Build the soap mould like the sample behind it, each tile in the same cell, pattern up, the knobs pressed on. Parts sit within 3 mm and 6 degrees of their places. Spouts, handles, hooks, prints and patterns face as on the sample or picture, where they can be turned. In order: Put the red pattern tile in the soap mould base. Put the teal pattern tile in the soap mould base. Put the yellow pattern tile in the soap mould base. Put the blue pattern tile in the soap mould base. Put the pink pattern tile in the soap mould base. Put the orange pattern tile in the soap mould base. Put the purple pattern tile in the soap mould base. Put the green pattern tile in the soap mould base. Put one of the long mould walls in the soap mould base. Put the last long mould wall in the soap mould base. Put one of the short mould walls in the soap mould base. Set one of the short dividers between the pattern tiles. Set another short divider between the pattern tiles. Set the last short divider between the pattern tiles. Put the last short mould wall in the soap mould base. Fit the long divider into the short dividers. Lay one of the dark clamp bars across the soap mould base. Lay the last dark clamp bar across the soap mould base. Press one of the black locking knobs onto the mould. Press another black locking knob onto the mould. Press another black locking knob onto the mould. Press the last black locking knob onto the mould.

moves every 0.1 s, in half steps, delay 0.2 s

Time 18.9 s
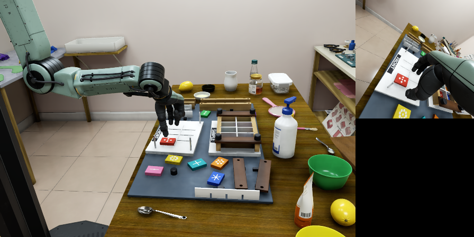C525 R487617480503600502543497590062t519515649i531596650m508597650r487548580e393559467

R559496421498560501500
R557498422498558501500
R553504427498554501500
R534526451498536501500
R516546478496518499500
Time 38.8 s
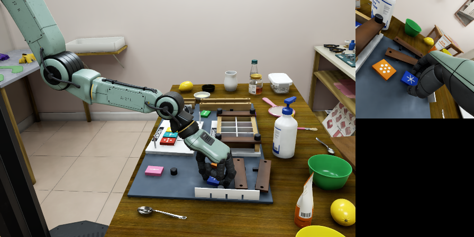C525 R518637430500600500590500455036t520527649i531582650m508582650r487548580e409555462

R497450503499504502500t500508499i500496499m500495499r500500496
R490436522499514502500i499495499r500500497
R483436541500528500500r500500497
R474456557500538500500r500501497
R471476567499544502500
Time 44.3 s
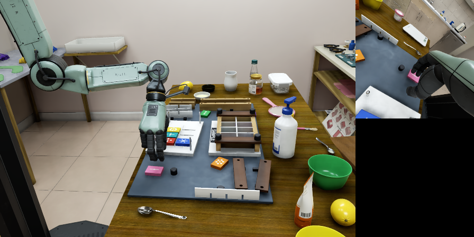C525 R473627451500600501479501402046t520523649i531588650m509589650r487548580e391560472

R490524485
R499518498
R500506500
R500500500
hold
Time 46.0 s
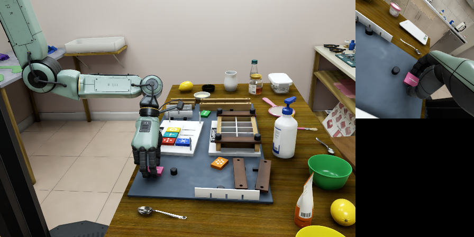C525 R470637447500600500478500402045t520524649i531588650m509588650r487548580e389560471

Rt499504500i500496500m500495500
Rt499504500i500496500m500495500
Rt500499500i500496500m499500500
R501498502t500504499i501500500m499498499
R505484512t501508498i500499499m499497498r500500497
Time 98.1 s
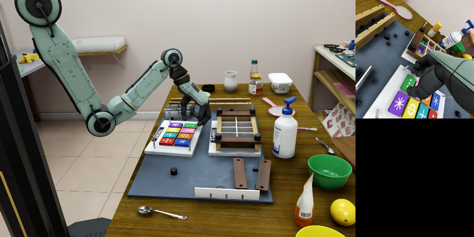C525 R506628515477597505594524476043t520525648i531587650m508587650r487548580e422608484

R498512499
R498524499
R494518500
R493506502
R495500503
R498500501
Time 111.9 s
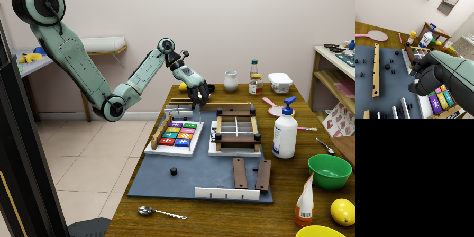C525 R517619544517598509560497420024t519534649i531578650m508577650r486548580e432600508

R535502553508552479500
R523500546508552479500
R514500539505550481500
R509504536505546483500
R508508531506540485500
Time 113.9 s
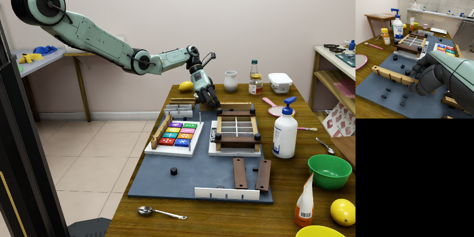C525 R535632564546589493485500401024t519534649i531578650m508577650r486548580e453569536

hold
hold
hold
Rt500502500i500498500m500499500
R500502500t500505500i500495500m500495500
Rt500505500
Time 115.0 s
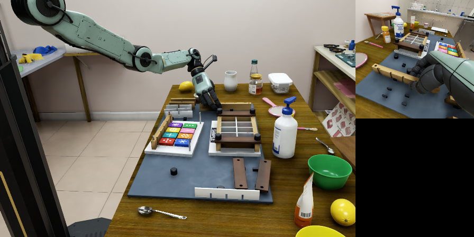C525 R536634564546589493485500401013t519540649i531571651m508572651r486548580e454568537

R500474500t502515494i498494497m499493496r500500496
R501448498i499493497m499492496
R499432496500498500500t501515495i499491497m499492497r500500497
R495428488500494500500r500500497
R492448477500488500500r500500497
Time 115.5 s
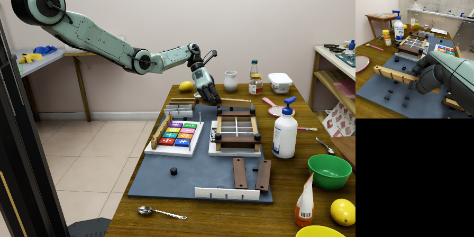C525 R535624564546589494486500401011t520541648i531571650m508571649r486548576e452571535

R487478465500482500500r500501497
R486492461498480499500r500501497
R486490461499480498500
R486490461499480498500r500501497
R481492455498478499500
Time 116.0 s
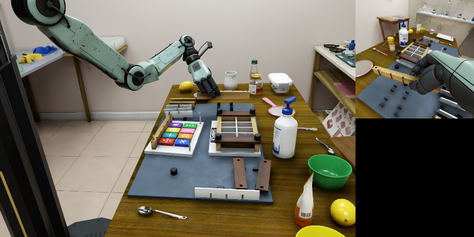C525 R532616555546589503504501400011t519541648i531571650m508571650r486549571e444586524

R479494447500472500500
R477494442500468500500r500501498
R475494439501468498500
R475492433499466498500
R473492426498462499500
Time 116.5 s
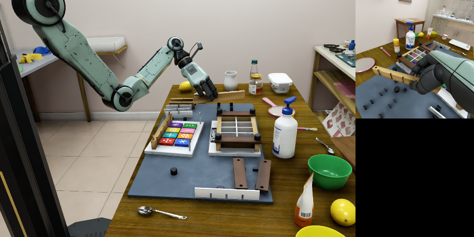C525 R526614542544589514529501404011t519541648i531571650m508571650r486551568e432600507

R470492421500458500500
R468490412501454498500
R467488408501452498500
R467488416500454500500
R471490426498458499500
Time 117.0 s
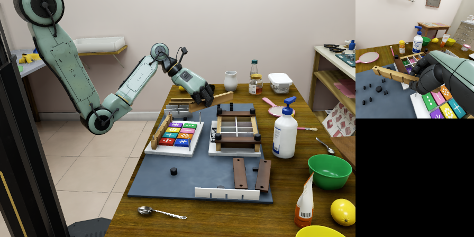C525 R517612520534589531566501425011t519541648i531571650m508571650r486551567e414610484

R475494431499462498500
R476494435501466498500
R477492440500468500500
R479492440500468500500
R479502442500468500500
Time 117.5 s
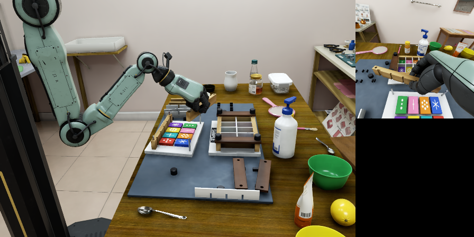C525 R510610501521589541588500453011t519541648i531571650m508571650r486551567e401612475

R479514442498468499500
R483524456498476499500
R493532479500488500500
R499528498
R499516502
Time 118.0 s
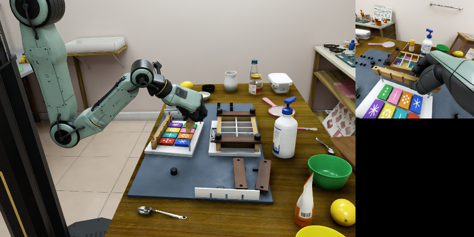C525 R505614489511589545597500476011t519541648i531571650m508571650r486551567e396612474

hold
hold
hold
R500500500503504497500
R498500499505506495500
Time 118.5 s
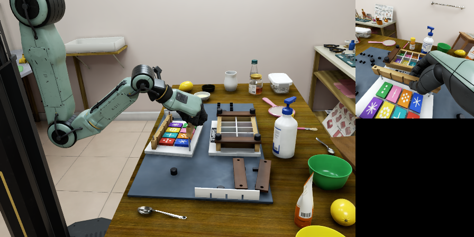C525 R505616489512589545597500475011t519541648i531571650m508571650r486551567e394612474

R498498499505504497500
hold
R501502498
R501506498
R500506500
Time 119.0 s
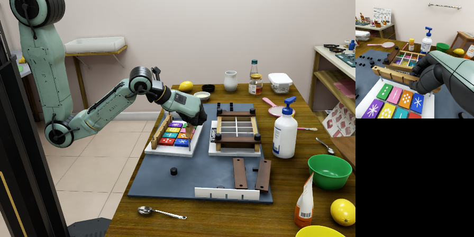C525 R505616489514587547596499473011t519541648i531571650m508571650r486551567e392611475

R500506500
R500506500
R500506500
R500508500
R500508500
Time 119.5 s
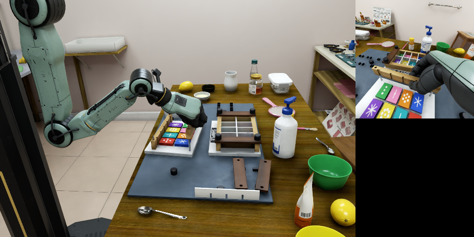C525 R505618489514587547596499473011t519541648i531571650m508571650r486551567e391611475

hold
hold
hold
R500516500
R500532500
R500538500
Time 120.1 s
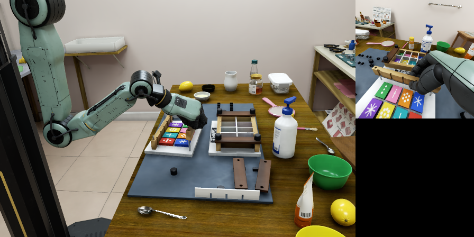C525 R505619489514587547596499473011t519541648i531571650m508571650r486551567e390611475

R500536500
R500534500502500499500
R500528500
R500516500500500500500
hold
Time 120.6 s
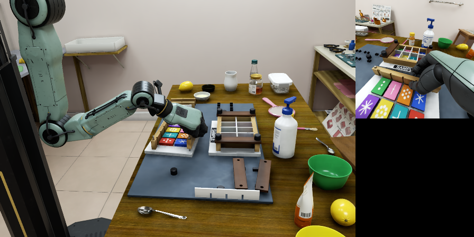C525 R505630489514587548596499473011t519541648i531571650m508571650r486551567e385611475

hold
R500502500t501507499i499496499m500496499
Rt500499500i500499500m500499500
Ri500501500m500501500
R500504500
Rt500499500i500501500m500501500
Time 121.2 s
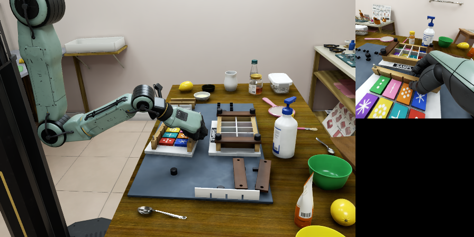C525 R505630489514587548596499473013t519540649i531572650m508572650r486551567e386611475

Ri500501500m500501500
Rt499495500i500505500m500505500
R500500500i500504500
R500488500t499494500m500503500
R500474500
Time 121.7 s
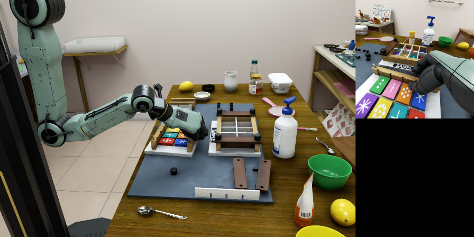C525 R505631489514587548596499473018t520538648i531575650m508575650r486551567e386611475

R500470500t500499500r500498504
R499476502t500501500i500501500r500497507
R499486502r500497508
R500496500r500499507
Rm500501500r500500505
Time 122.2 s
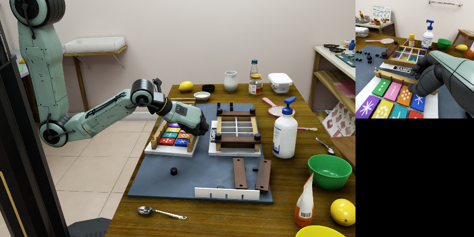C525 R505625489514587548596499473024t519534648i531577650m508577650r486549572e388611475

Rr500501504
hold
hold
hold
Re496492501
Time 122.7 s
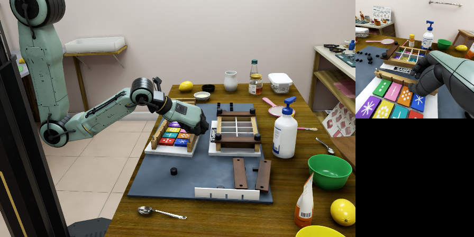C525 R505625489514587548596499473024t519535648i531578650m508578650r486549579e388611475

Re494484500
R500502500e491480502
Re491480502
Re491476502
Re489472501
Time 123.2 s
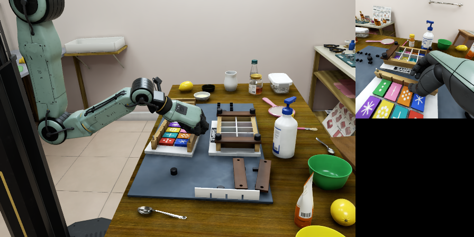C525 R505625489514587548596499473024t519535648i531578650m508578650r486549580e386607475

Re489470501
Re489468501
Re489464501
Re489462501
Re491460502
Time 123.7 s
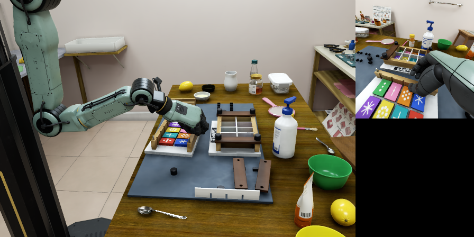C525 R505625489514587548596499473024t519535648i531578650m508578650r486549580e384599476

R500502500e491458502
Re491458502
Re494458500
Re494458500
Re496458501
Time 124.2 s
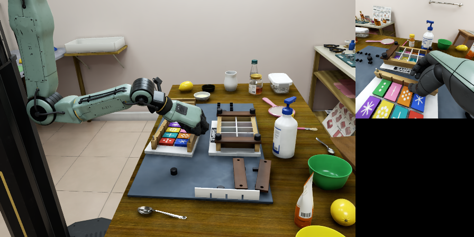C525 R505625489514587548596499473024t519535648i531578650m508578650r486549580e382587476

Re498458501
Re498458499
Re500458500
Re500458500
Re502458501
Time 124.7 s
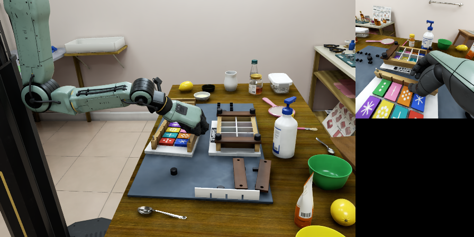C525 R505625489514587548596499473024t519535648i531578650m508578650r486549580e381576476

Re502458499
Re504458499
Re504458499
Re506460500
Re506460500
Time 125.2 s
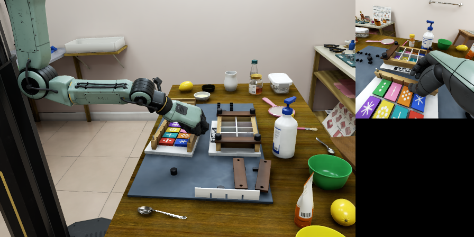C525 R505625489514587548596499473024t519535648i531578650m508578650r486549580e382564476

R500498500e508460500
Re509462498
Re506470500
Re506476500
Re506478500
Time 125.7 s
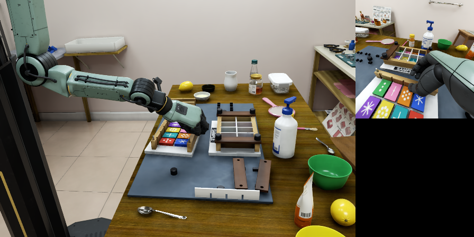C525 R505625489514587548596499473024t519535648i531578650m508578650r486549580e384554476

Re504480499
hold
R498498499e502488501
Re502488501
hold
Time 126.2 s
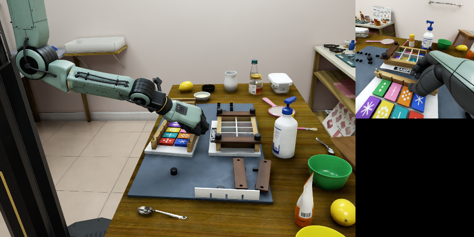C525 R505625489514587548596499473024t519535648i531578650m508578650r486549580e386550475

hold
hold
hold
R499480512498494499500i500499500m500499500
R496464528496484499500t500503501i500495500m500495500
R489472563490466499500t500504501
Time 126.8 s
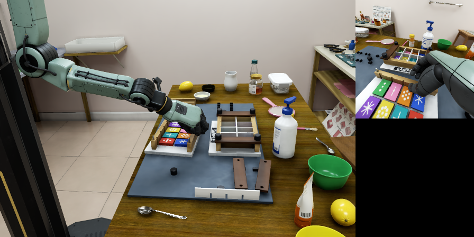C525 R505624489514587548596499474024t519535648i531578650m508578650r486549580e385549475

R484490597484448498500t500504500m500495500
R484500612482440497500i499498499m500498499
R483500614482438499500t500502500i500499500m500499500
R481500613482438499500
R481500613482438497500t500501500
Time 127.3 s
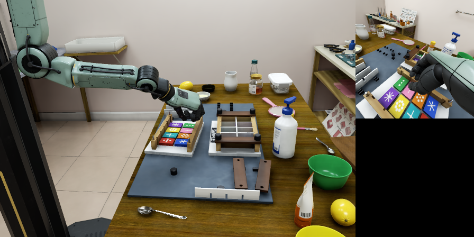C525 R501620511498593538599496515014t519539649i531572650m508572650r486549580e391549473

R479498615485438494500
R479500615488438491500
R477500614489438487500
R477500614490438485500
R478500612492438485500
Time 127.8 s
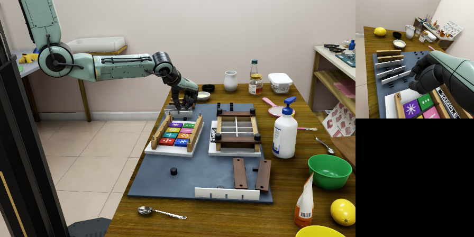C525 R494621541488598516574498567013t519540649i531572650m508572650r486549580e405549477

R476500612492438485500
R477500606492442485500
R480502594493450488500
R487514561496466493500
R495524528499484498500
